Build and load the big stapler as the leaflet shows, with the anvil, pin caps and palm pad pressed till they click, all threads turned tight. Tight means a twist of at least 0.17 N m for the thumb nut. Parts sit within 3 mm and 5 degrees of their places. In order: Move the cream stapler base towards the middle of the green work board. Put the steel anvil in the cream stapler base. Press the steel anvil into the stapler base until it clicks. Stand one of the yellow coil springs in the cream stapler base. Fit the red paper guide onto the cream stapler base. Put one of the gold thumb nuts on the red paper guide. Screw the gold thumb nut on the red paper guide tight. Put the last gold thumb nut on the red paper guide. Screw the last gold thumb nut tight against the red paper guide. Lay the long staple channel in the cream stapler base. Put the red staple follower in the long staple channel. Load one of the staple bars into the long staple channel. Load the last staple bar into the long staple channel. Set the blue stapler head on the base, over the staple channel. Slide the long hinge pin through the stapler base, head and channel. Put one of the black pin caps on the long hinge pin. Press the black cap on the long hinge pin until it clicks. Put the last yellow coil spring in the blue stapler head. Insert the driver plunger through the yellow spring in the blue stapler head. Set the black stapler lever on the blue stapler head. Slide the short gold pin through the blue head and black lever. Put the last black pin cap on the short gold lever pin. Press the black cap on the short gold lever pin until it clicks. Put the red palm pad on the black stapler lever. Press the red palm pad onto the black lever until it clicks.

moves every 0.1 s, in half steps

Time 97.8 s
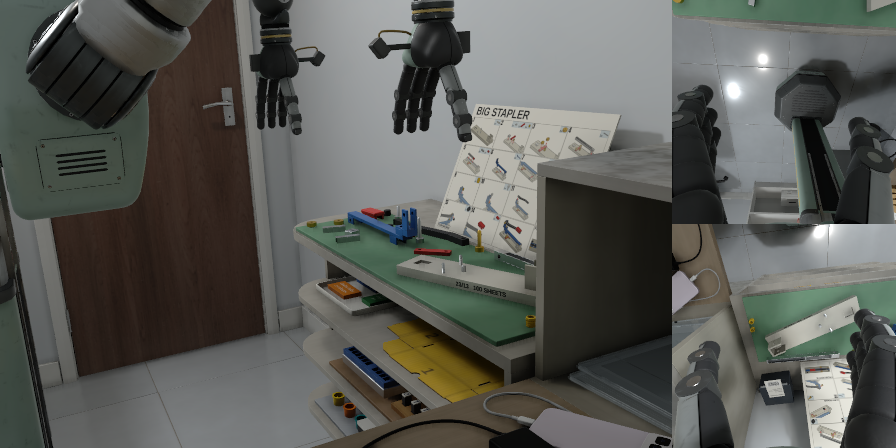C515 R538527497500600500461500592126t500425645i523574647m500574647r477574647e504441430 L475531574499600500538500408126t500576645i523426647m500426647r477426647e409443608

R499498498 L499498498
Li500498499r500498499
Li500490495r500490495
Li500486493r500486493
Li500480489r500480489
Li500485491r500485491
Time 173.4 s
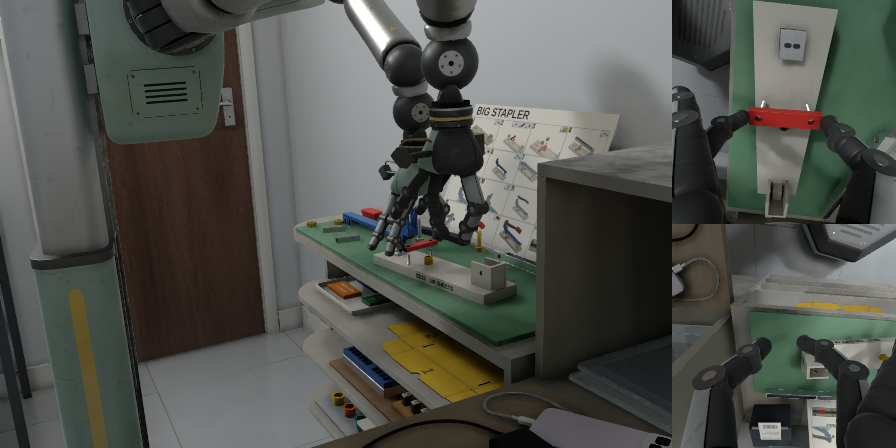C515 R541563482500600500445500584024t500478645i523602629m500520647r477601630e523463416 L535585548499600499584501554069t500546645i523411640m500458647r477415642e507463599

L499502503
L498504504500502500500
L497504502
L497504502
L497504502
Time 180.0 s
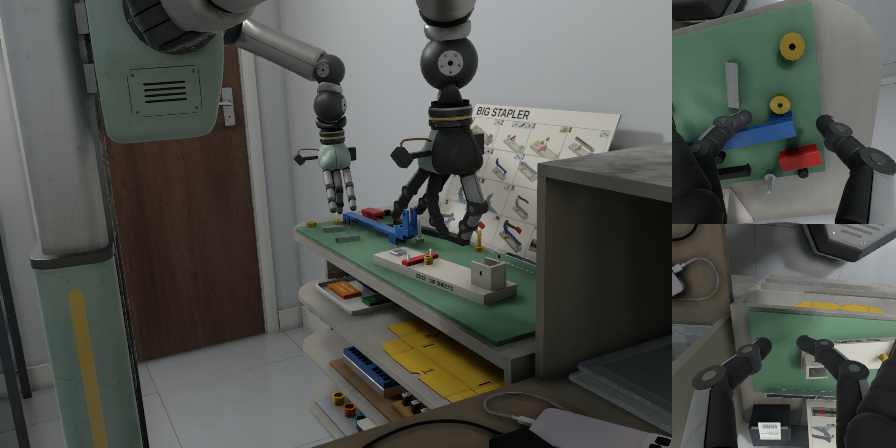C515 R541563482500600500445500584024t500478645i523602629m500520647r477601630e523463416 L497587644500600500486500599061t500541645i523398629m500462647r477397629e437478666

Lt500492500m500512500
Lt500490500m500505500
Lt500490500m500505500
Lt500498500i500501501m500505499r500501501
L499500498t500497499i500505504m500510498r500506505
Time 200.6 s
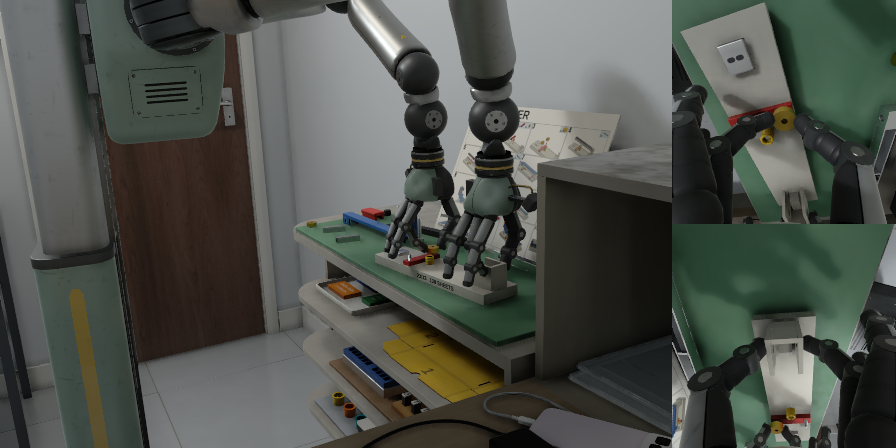C515 R562586509500600500415499447030t500476645i523578645m500524646r477578645e539469453 L541588552502600501598498521018t500519644i523421645m500484646r477416643e507468600

L498498497501614502500e502498492
L498498497501612502500e501512502
L498498497500612500500e500504500
L496498498502614499500e501500497
L496498498502612499500e502508499
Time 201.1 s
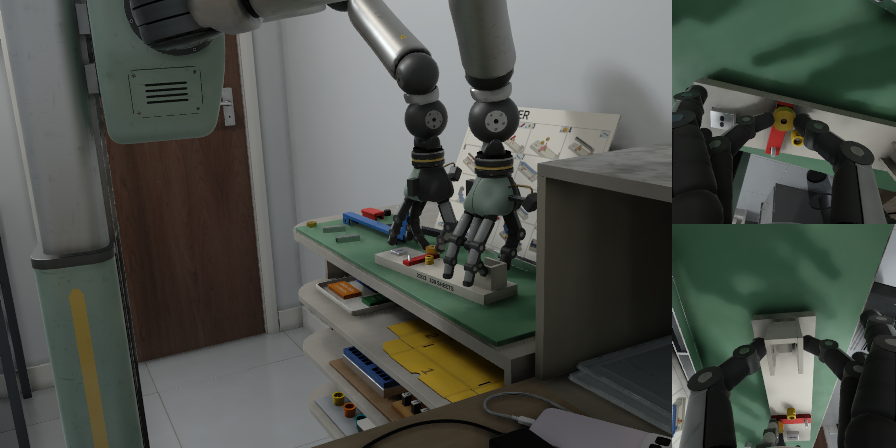C515 R562586509500600500415500447030t500476645i523578645m500524646r477578645e539469453 L541588552502600501558500419018t500518644i523421645m500483646r477418644e507467599

L496498498501612502500e501500497
L496498498501612502500e501500494
L496498498502614499500e500504500
L496498498502612499500e501510504
L497498499503612501500e501500497
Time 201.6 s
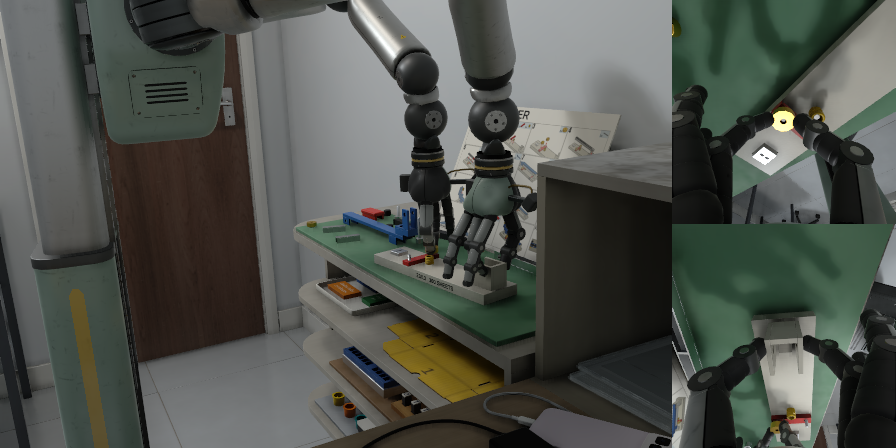C515 R562586509500600500415500447030t500476645i523578645m500524646r477578645e539469453 L541588552502600500459501409018t500518644i523421645m500483646r477418644e507467599

L497498499501606502500
L497498499500580500500
L497498499502550499500
L497498499500524500500
hold
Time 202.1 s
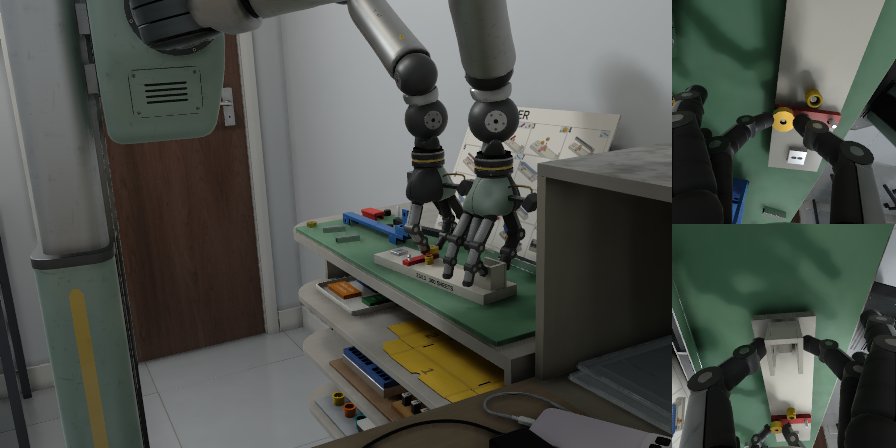C515 R562586509500600500415500447030t500476645i523578645m500524646r477578645e539469453 L541588552501600500418501443018t500518644i523421645m500483646r477418644e507464596

hold
Lt500492497m500513495r500501500
L498498501500498500500t500497499m500504499
Lt500501500m500499500r500499500
L498496501501496497500r500499500
L498492501499482498500t500501500
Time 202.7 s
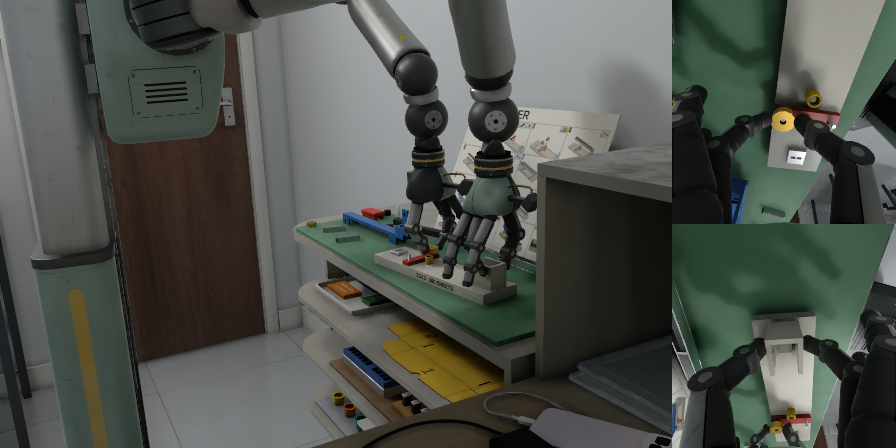C515 R562586509500600500415500447030t500476645i523578645m500524646r477578645e539469453 L541588552501600500419501442020t500519644i523421645m500481647r477417643e507464596

L498488501500464500500t500501500m500500499
L497492502500434500500t500503500m500498500
L496496501497406499500t500504500i500490495m500496500r500492495
L497500502497390499500t500504500i500486492r500489493
L498498501498386501500i500486492r500489492
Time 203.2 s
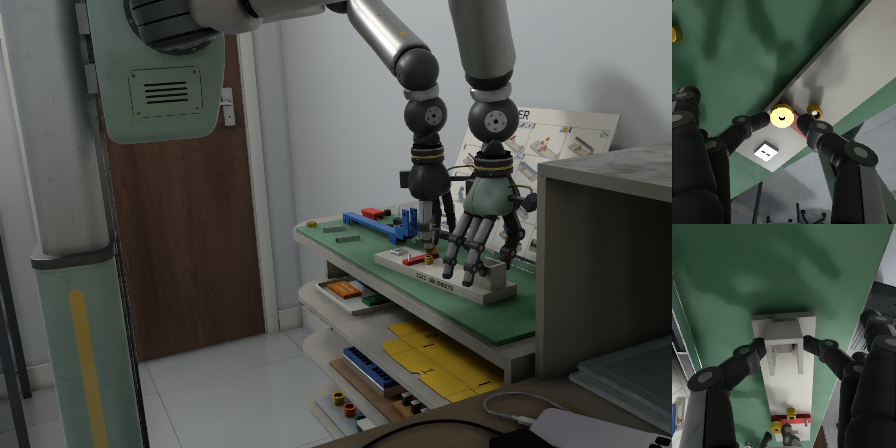C515 R562586509500600500415500447030t500476645i523578645m500524646r477578645e539469453 L541587552502600500464501407026t500522645i523416643m500479646r477414642e507469602

L498498501498388501500i500489493r500489492
L498500501499388498500i500491493r500490492
L497500502499388498500i500494495r500492494
L496498501497388499500i500493494
L497498502497388499500r500498498
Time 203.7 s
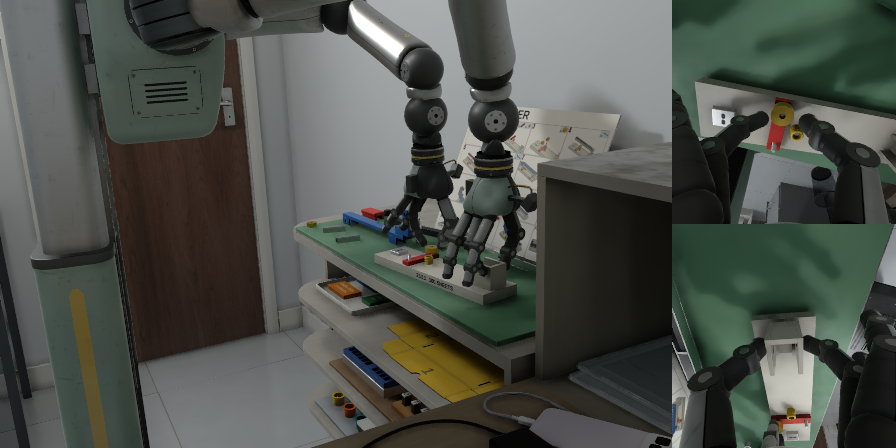C515 R562586509500600500415500447030t500476645i523578645m500524646r477578645e539469453 L541587552501600500571499430029t500524645i523402633m500477646r477398630e506479607

L498500501498390501500i500496496e496530508
L498500501500388500500i500498498r500499499
L497498499499386498500r500496497
L496498501497388499500
L498498501497388499500r500498498e500508500
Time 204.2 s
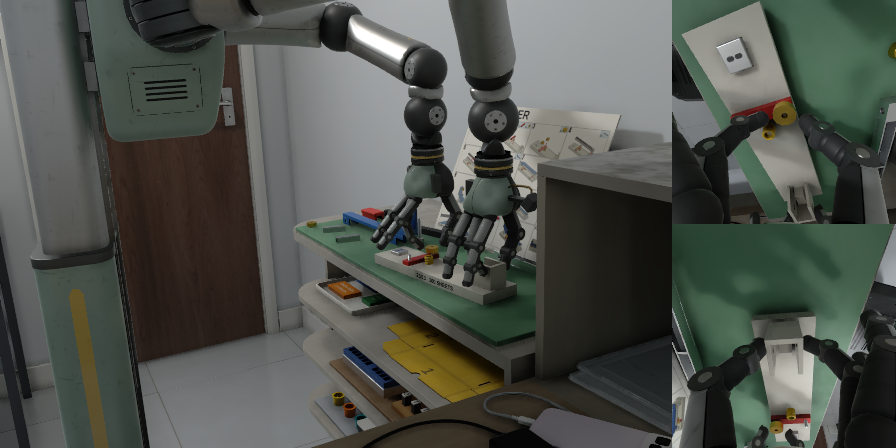C515 R562586509500600500415500447030t500476645i523578645m500524646r477578645e539469454 L541587552501600500597499526029t500524645i523398629m500477646r477398629e505487610

L498500501500388500500
L497498499500388500500e503496493
L497498499497388499500e502494496
L498496501497388499500e500494500
L497498499497388499500e501506497
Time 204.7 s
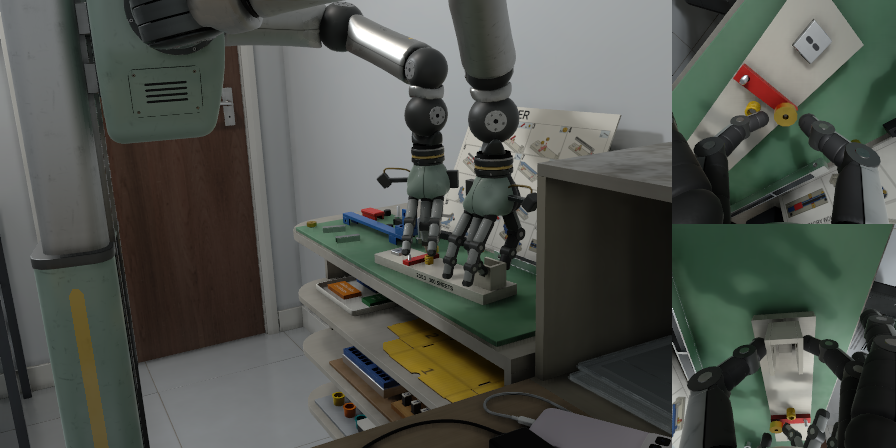C515 R562586509500600500415500447030t500476645i523578645m500524646r477578645e539469453 L541587552501600500526499597029t500524645i523397629m500477646r477397629e505486609

L498500501497388499500e502502496
L498498501497388499500e500502500
L496498501499388498500e502500496
L496498501499388498500e501504497
L497498499497388499500e501500497
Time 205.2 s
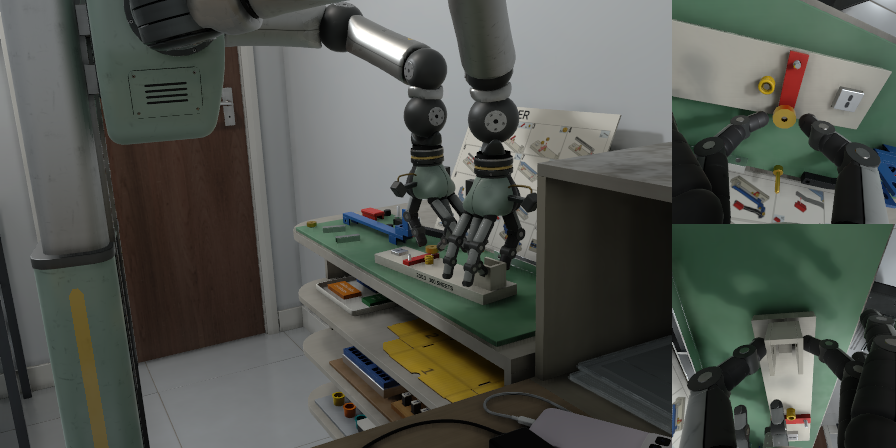C515 R562586509500600500415500447030t500476645i523578645m500524646r477578645e539469453 L541587552502600501429501571029t500524645i523397629m500477646r477397629e505487609

L498498501497388499500
L498500501497394499500
L497504502498420501500e497522502
L497508502500450500500
L498504501500476500500
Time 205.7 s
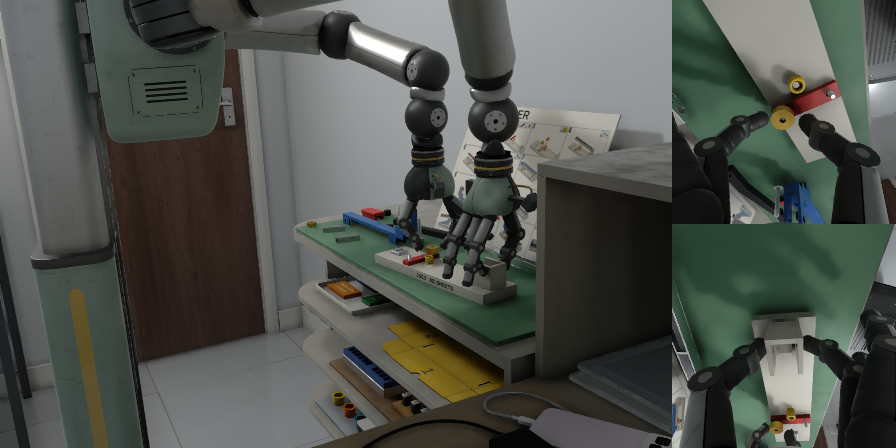C515 R562586509500600500415500447030t500476645i523578645m500524646r477578645e539469453 L541588552501600500400501498029t500524645i523397629m500477646r477397629e504490610

L497500499500492500500
hold
hold
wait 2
L499498503t500497500m500503500
L501498502t500496500m500504500
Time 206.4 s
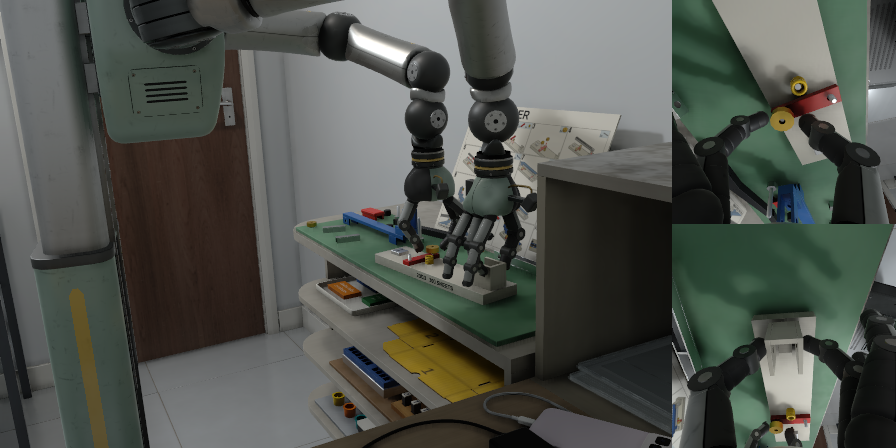C515 R562586509500600500415500447030t500476645i523578645m500524646r477578645e539469453 L541588552501600500400501494028t500524645i523397629m500478646r477397629e504491610

L501498502499502498500m500504500
L498498501499504498500t500496500m500504500
Rt500514495m500482494 L497498502500516500500t500498499i500501501m500503499r500501501
L498498501501536502500t500495498i500504503m500508497r500505504
L497498499502568499500t500491497i500506505m500514495r500506505
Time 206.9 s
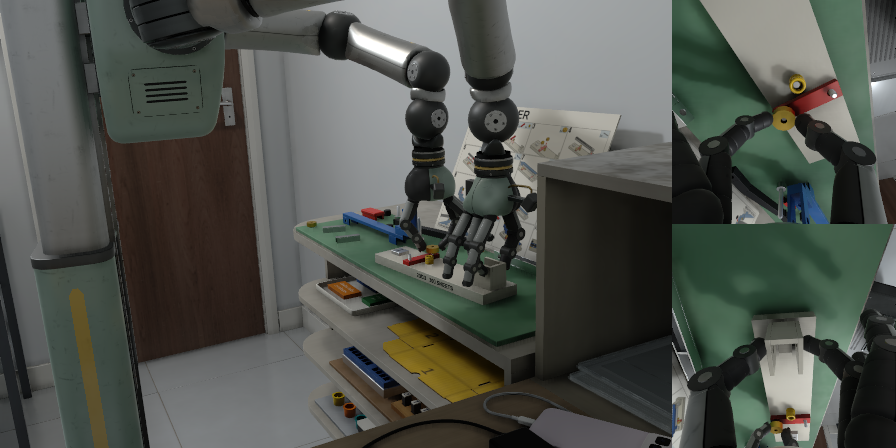C515 R562586509500600500415500447030t500476645i523578645m500524646r477578645e539469453 L542588552501600500400501508020t500520644i523399630m500482646r477398630e504490610

L497498499502596499500t500490497i500506505m500515494r500506505e506474491
L498498501503610501500t500490497i500506505m500515495r500506505
L498500501503610501500t500490497i500506505r500506505
L497500499500612500500t500491497i500507505m500513496r500507505e507468488
L498500501500612500500i500507504m500512496r500507504
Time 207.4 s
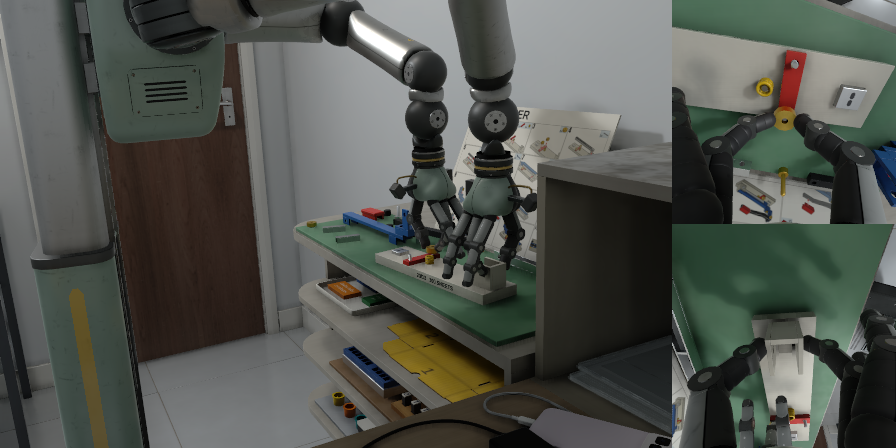C515 R562586509500600500415499447030t500476644i523578645m500524646r477578645e539469453 L542588552501600501442500581017t500519644i523406637m500484645r477406637e506482608

L498500501503612501500i500504502r500505503
L500500500503612501500i500504502r500505503
L500500500502612499500i500506503r500506503e504468478
L500498500500612500500
L499498498502612499500i500505503r500504502
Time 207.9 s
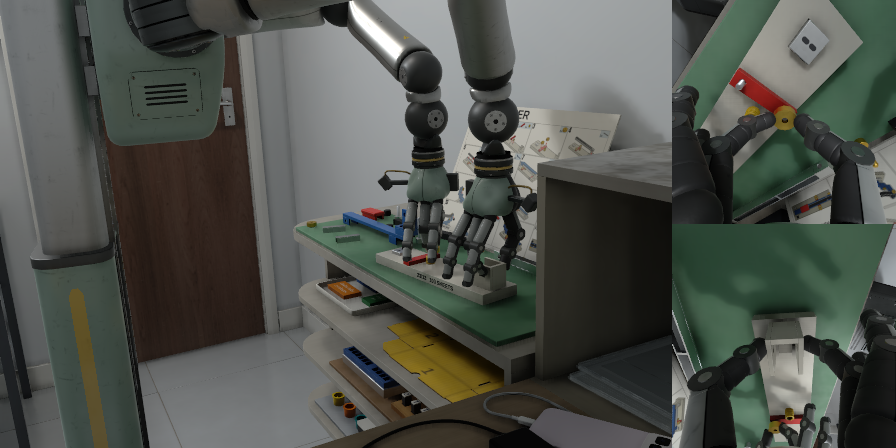C515 R562586509500600500415499447030t500476644i523578645m500524646r477578645e539470453 L541588552501600500550499586017t500519644i523417642m500484646r477417643e507473603

L499500498502612499500
L499500498503612501500t500494499i500501500m500507498e504470471
L499500498501612502500t500496499i500496498m500505499r500496498e503478479
L499500498500612500500i500493496r500494496e501498494
L497500499502614499500i500492496m500507498r500493496e501510502
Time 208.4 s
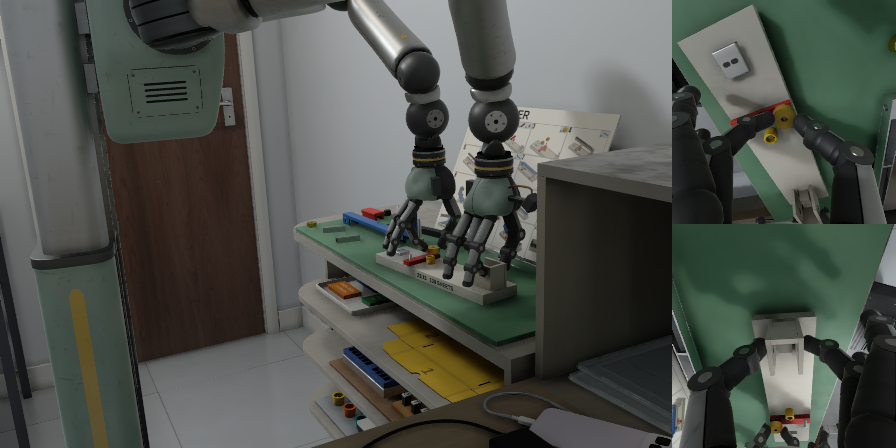C515 R562586509500600500415499447030t500476644i523578645m500524646r477578645e539469453 L542588552501600500600499499017t500518644i523415642m500483646r477415642e507467599

L497500499502612499500e502508499
L497502499501612502500i500497498r500496498e501502497
L497500499501610502500e501504494
L497500499502612499500i500499499e502508499
L499502498502614499500e501510502
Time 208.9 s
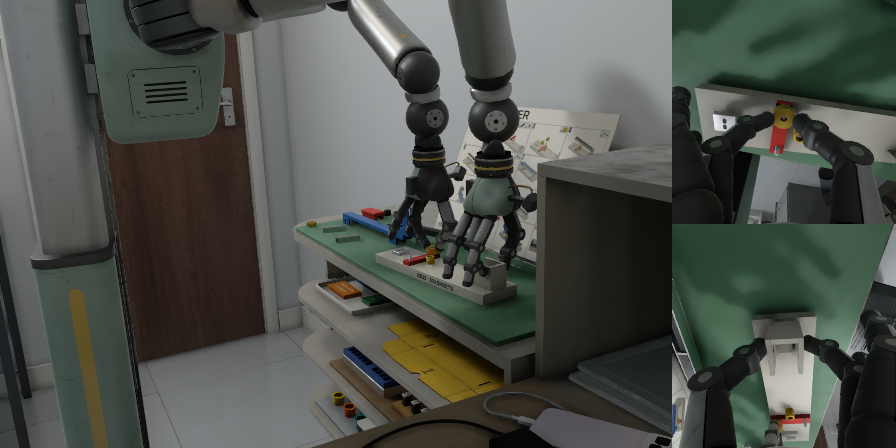C515 R562586509500600500415499447030t500476644i523578645m500524646r477578645e539469453 L542588552501600501559500419017t500518644i523410639m500483646r477409638e507467599

L497502499502612499500m500508497e501502494
L497500499503610501500e501502494
L497500499501612502500m500509497e502508499
L497500499501612502500m500508497
L497500499500606500500
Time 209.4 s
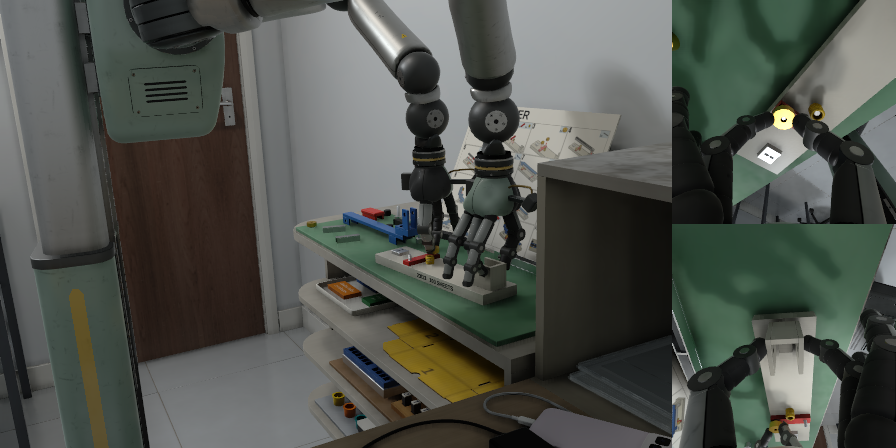C515 R562586509499600500415499447030t500476644i523578645m500524646r477578645e539469453 L542588552501600500459501409017t500518644i523409638m500483646r477409638e507466598

L499500498502580499500
L499500498502550499500
L497500499500522500500
hold
hold
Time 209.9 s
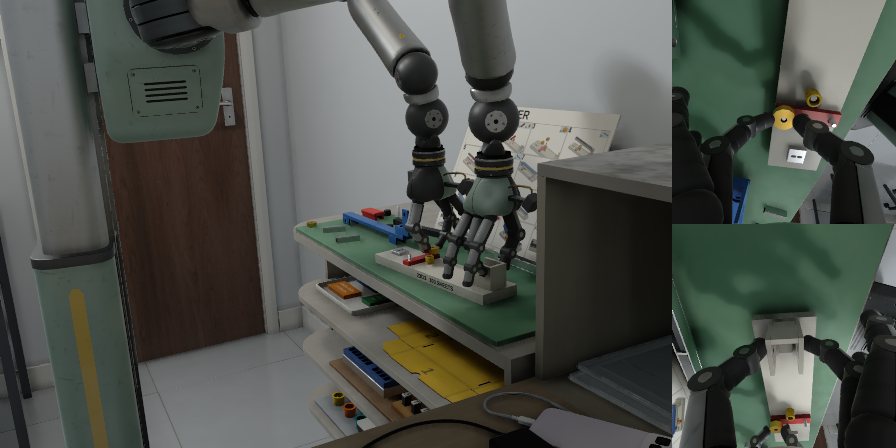C515 R562586509500600500415499447030t500476644i523578645m500524646r477578645e539469453 L542588552501600500418501442017t500518644i523409638m500483646r477409638e507462595

Lt500498499i500499500m500506498r500499500
Lt500499500i500499500m500502500r500499500
Lt500501500i500501500m500499500r500501500
L497500499500496500500i500501500r500500499
L498494501499482498500t500501500i500501500m500499500r500500499
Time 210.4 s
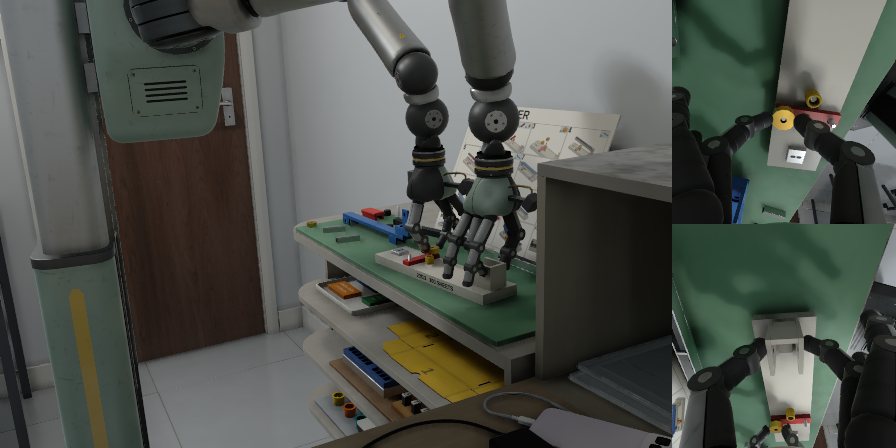C515 R562586509500600500415499447030t500476644i523578645m500524646r477578645e539469453 L541588552501600501420501440020t500519644i523410638m500481646r477409638e507463595

L498490501499464498500t500501500m500499500r500499500
L498492501498432501500t500503500m500497500
L497496502498402501500t500504500i500494496r500496497
L497498502497390499500t500504500i500491494m500497500r500494495
L497498502499388498500i500491493r500495496
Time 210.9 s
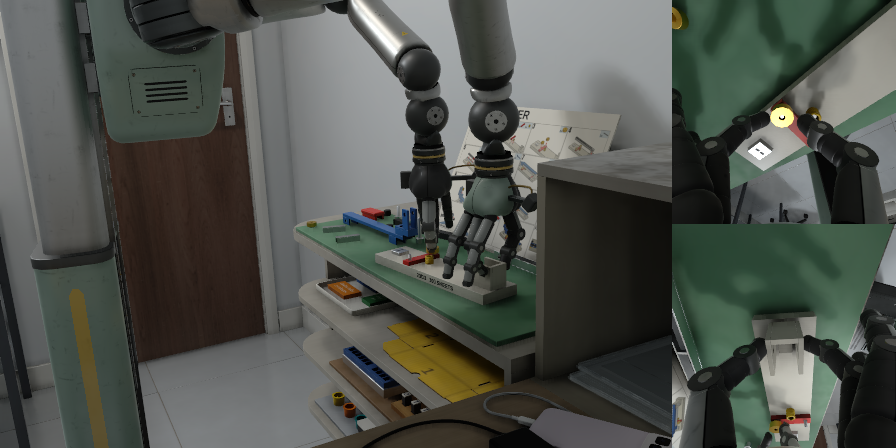C515 R562586509500600500415499447030t500476644i523578645m500524646r477578645e539469453 L542587552501600500485500401027t500523644i523403634m500478646r477407637e507468601

L497498502499390498500i500494495
L498498501497388499500t500502501i500497497m500499500r500495496
L498500501497388499500i500497498
L497500499498388501500r500496497
L496498501498390501500i500496496r500496497
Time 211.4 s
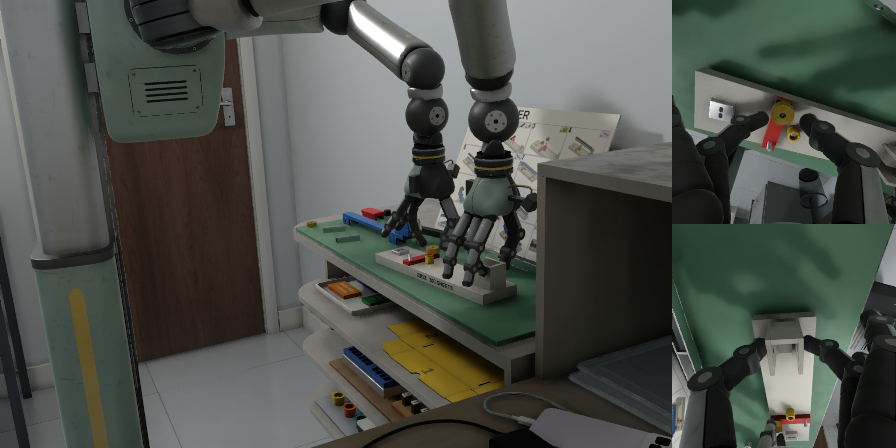C515 R562586509500600500415499447030t500476644i523578645m500524646r477578645e539469453 L542587552501600500578499438030t500525645i523400631m500477646r477402633e506478606

L498498501499388498500r500496496
L497500499499388498500i500498498r500496496
L496500501497388499500
L497498502497388499500e496526508
L498498501498390501500e501508497
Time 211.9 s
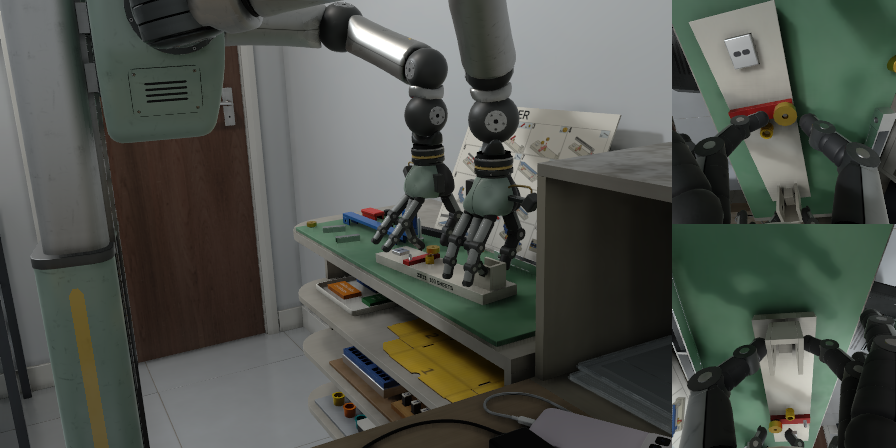C515 R562586509500600500415499447030t500476644i523578645m500524646r477578645e539469453 L542587552502600500597498526030t500525645i523398629m500477646r477401633e505486610

L497498499498388501500e503504493
L497498499499386498500e504496492
L497498499499388498500
L497498499497388499500e501502497
L498500501497388499500e501502497
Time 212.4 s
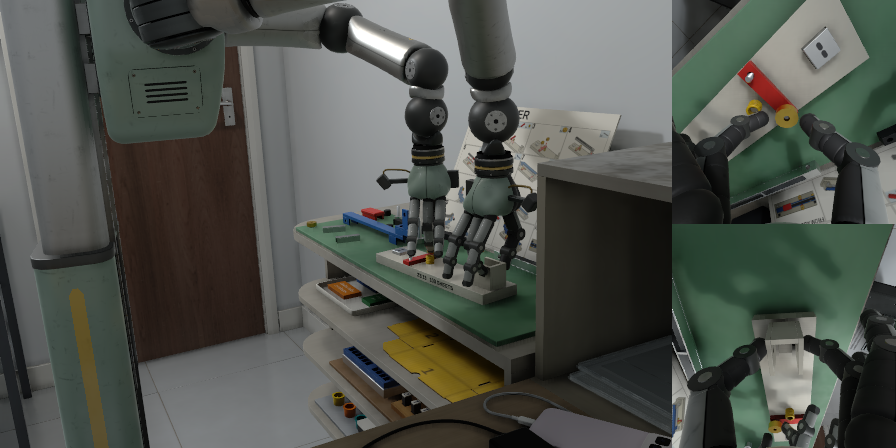C515 R562586509499600500415499447030t500476644i523578645m500524646r477578645e539469453 L542587552501600500515499599030t500525645i523398629m500477646r477401633e505487609

L499498503497388499500e502496496
L496498501497388499500e500506500
L497496499497388499500e500500500
L497500499497386499500e501508497
L498498501500390500500e501498494
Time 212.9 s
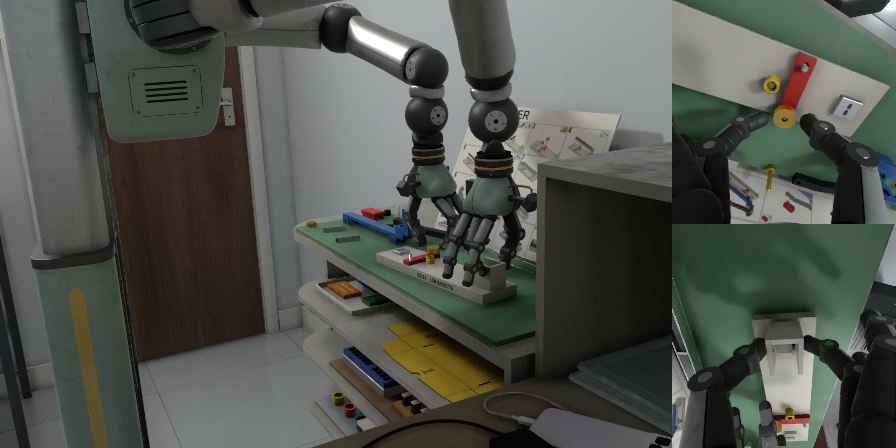C515 R562586509499600500415499447030t500476644i523578645m500524646r477578645e539469453 L542587552501600500422501562030t500525645i523398629m500477646r477401633e505487610

L497500502498390501500e501504497
L498498501497396499500
L497506502499422498500
L497512502500450500500
L497508499500476500500
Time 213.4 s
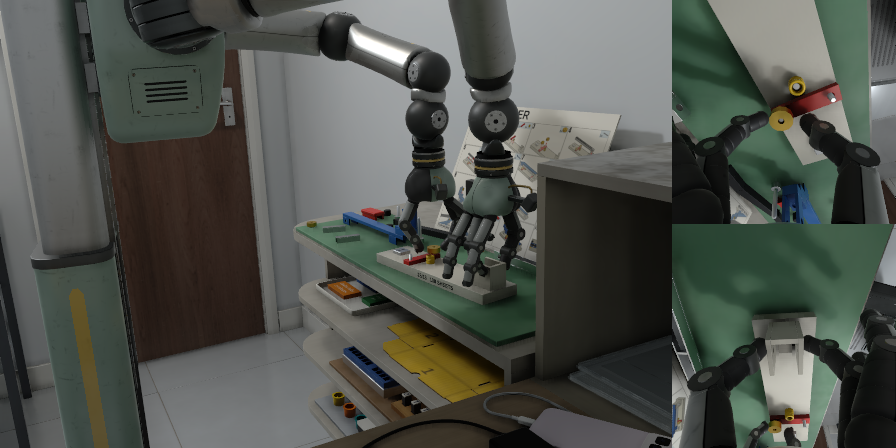C515 R562586509500600500415499447030t500476644i523578645m500524646r477578645e539469453 L542589552501600500400501495030t500525645i523398629m500477646r477401633e504491610

L497502499
hold
hold
L501498502t500498500m500501500
L504498502t500494500m500505500
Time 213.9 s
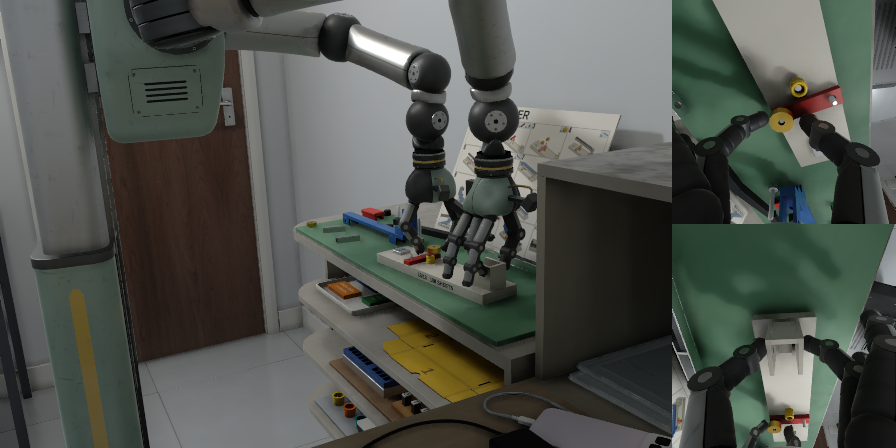C515 R562586509500600500415499447030t500476644i523578645m500524646r477578645e539469453 L542589552501600500400501494029t500524645i523398629m500478646r477401633e504491610

hold
L498498501500504500500t500495500m500505500
L497498499500518500500t500497499m500503499r500496497
L497498499500536500500t500494498i500504503m500509497r500498498e504486495
L497498499502568499500t500490496i500506505m500516494r500502502
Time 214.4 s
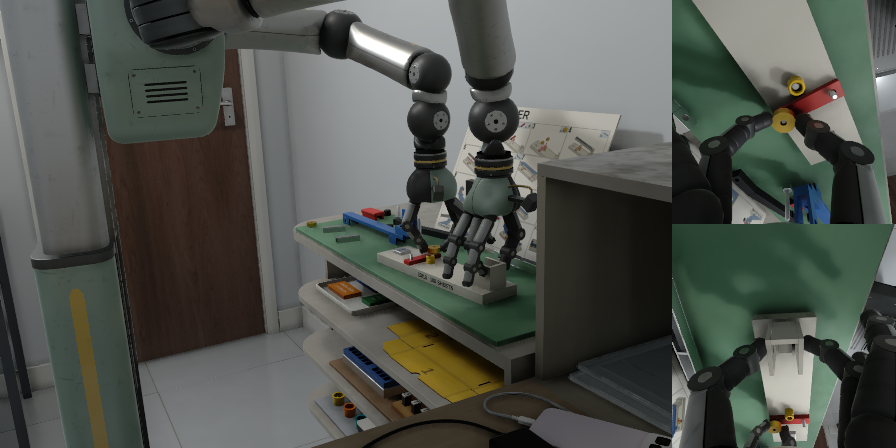C515 R562586509500600500415499447030t500476644i523578645m500524646r477578645e539469453 L542589552501600500400501508020t500520645i523398630m500482646r477400631e505490609

L497498499502596499500t500489496i500506505m500517494r500506505
L498498501500608500500t500488496i500506505m500517494r500506505
L498496501501612502500i500506505r500506505e507466486
L497496499503612501500i500507505r500506504
L497498499502612499500i500507504r500505504
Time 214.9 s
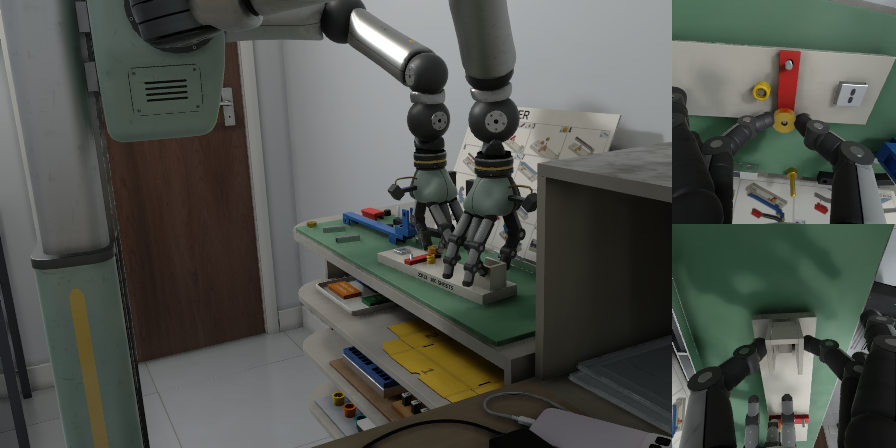C515 R562586509500600500415499447030t500476644i523578645m500524646r477578645e539469454 L542589552501600501460500592018t500519645i523409638m500484646r477410639e506482607

L497498499500610500500t500489496i500507504m500515494e506468487
L499496498503612501500i500507504m500513495
L499496498503612501500t500490496i500507504m500512495
L499498498500612500500i500507504
L499496498500612500500t500490497i500506503m500511496r500501500e503466476
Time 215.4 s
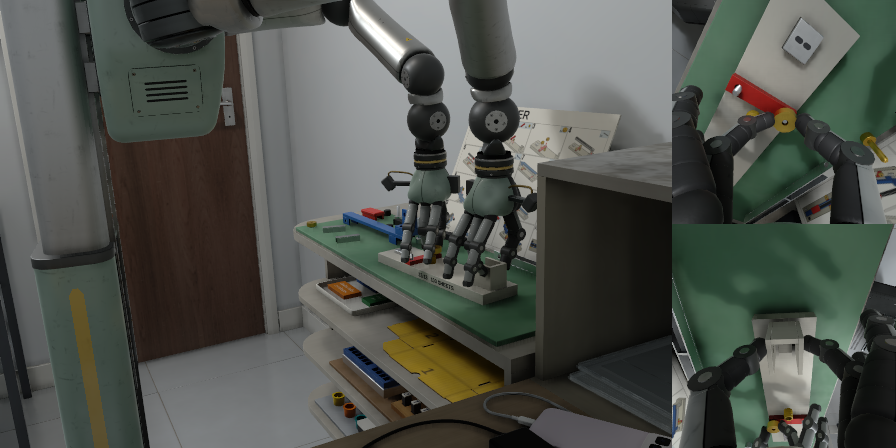C515 R562586509500600500415499447030t500476644i523578645m500524646r477578645e539469453 L542589553501600500559499580018t500520645i523419644m500484646r477411640e507474603

L498496497502614499500t500488496m500512495
L498496497502612499500m500514495r500502501e503482479
L498496497502612499500r500505503e501492490
L498498497502612499500m500513495r500506503e501500494
L497498495501614502500t500489496r500504502e502508499
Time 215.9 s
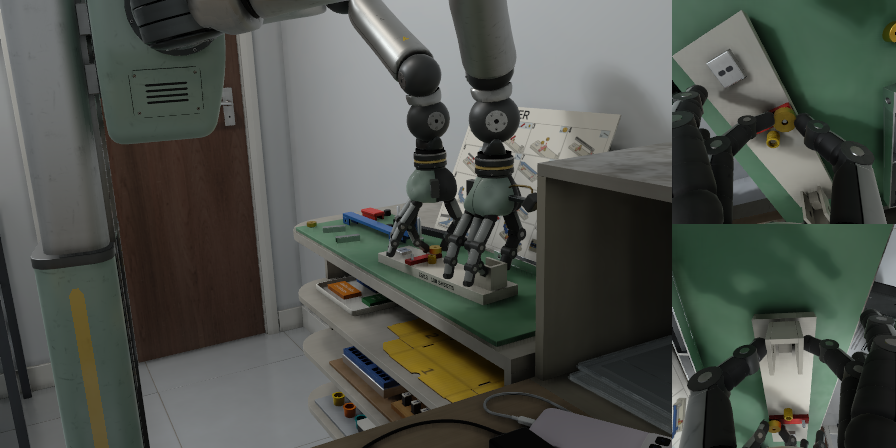C515 R562586509500600500415499447030t500476644i523578645m500524646r477578645e539469453 L542589553502600501599498488018t500519645i523422645m500484646r477417643e507468599

L497496495501610502500m500512495r500503501e502506496
L495496496502612499500t500490496r500503501e501500494
L495498496502612499500r500503501e501504497
L495498496501612502500t500490496m500513495r500503501e501502497
L495496496501612502500t500489496m500515494e501500497
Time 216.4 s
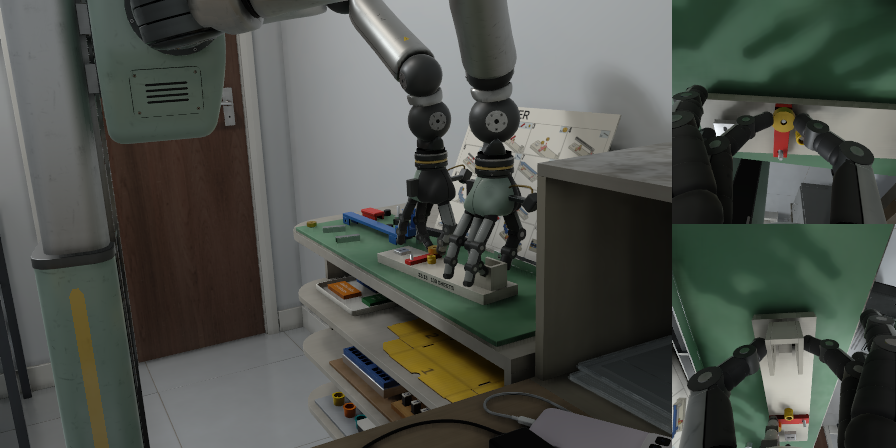C515 R562586509500600500415499447030t500476644i523578645m500524646r477578645e539469453 L543589553501600501540500408018t500519645i523422645m500483646r477422645e507468599

L493496497502612499500t500489496m500517494e500502500
L494498499502612499500m500517493e501510504
L494496499501612502500
L496498498501612502500e502486484
L496498498502606499500
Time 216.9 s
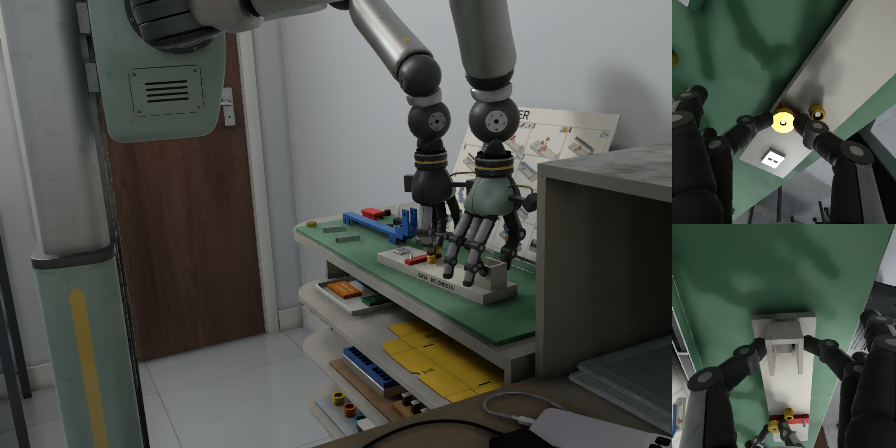C515 R562586509500600500415499447030t500476644i523578645m500524646r477578645e539469453 L542589552501600500442501419018t500518644i523422645m500483646r477422645e508466597

L496496498502582499500
L497496499500550500500
L497496499500522500500
L497496499500508500500
hold
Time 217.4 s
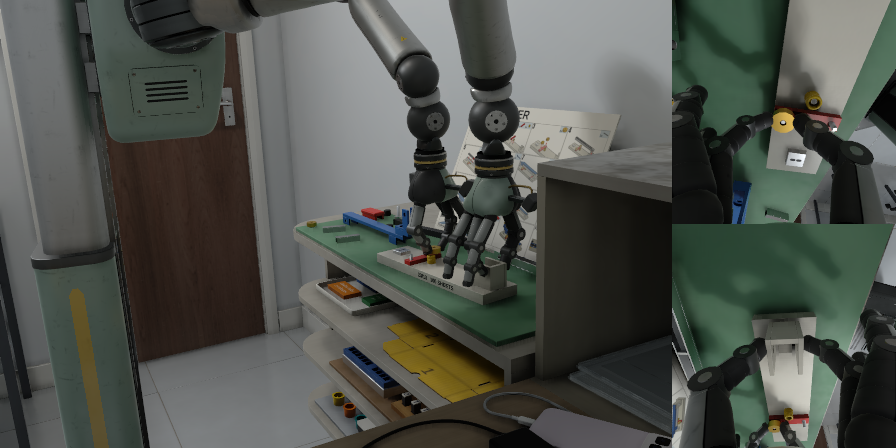C515 R562586509499600500415499447030t500476644i523578645m500524646r477578645e539469453 L542589552501600501418502443018t500518644i523422645m500483646r477422645e508463594

hold
Lt500492497m500513495
L497496499500498500500t500497499m500504499
L497496499500496500500t500501500m500499500
L498496501500494500500
L498492501499484498500t500501500
L497488502499466498500t500501500m500500499
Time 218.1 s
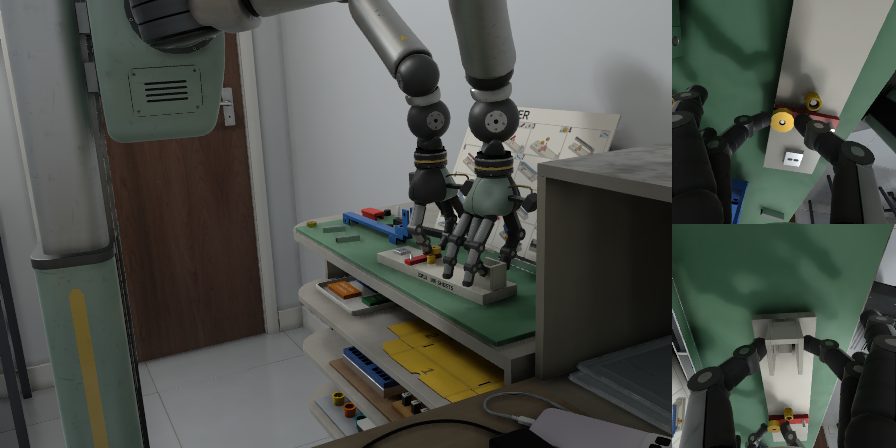C515 R562586509500600500415499447030t500476644i523578645m500524646r477578645e539469453 L542588552502600500422501438022t500519645i523422645m500480647r477422645e507463595

L497490502498432501500t500503500m500498500
L497496502498404501500t500504500m500497500
L497500502497390499500t500504500i500488494r500489494
L497500502497388499500t500503500i500484491r500486492
L497498502497388499500i500482488m500499500r500482490
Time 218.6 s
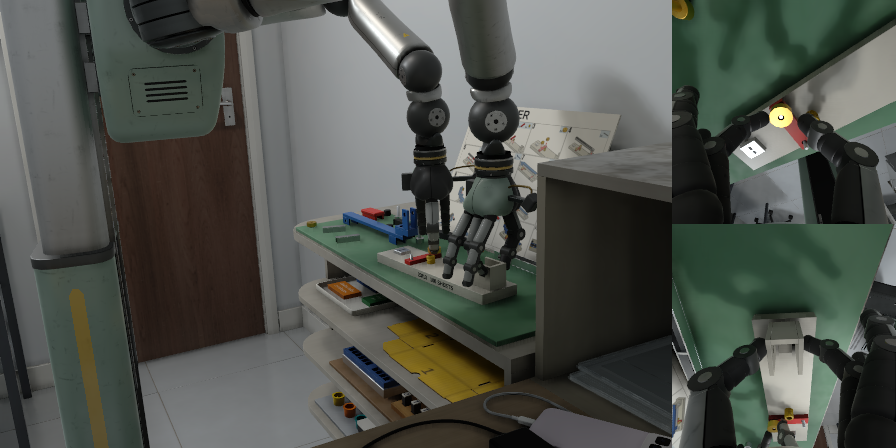C515 R562586509499600500415499447030t500476644i523578645m500524646r477578645e539469453 L542587552501600500485500401027t500523645i523416642m500478647r477417642e507470602

L498498501500388500500i500487491r500486491
L498500501500390500500t500501500i500491493r500490493
L497500499497388499500r500495496e497532514
L496498501497388499500i500497498
L497498502499388498500r500498498
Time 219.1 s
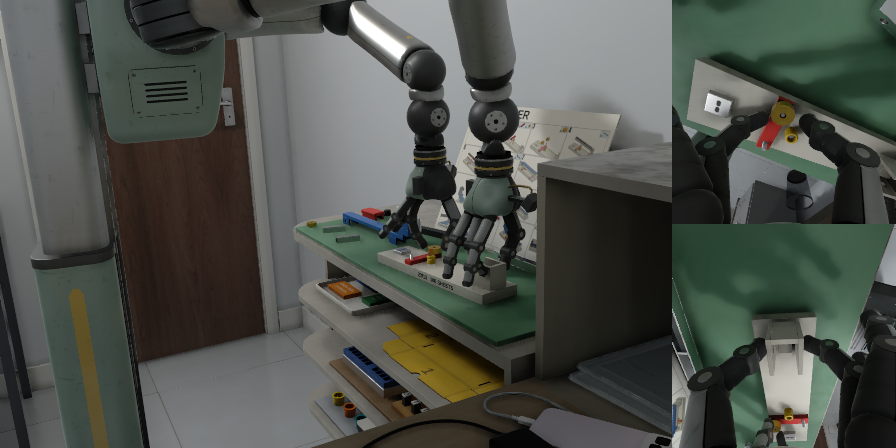C515 R562586509500600500415499447030t500476644i523578645m500524646r477578645e539469453 L542587552501600500584499446029t500524645i523398630m500477647r477399631e506479607

L498498501499388498500r500498498
L497498499497388499500i500498498
L497500502498388501500r500497497
L497500502498388501500e497524502
L497498499499388498500e501504497
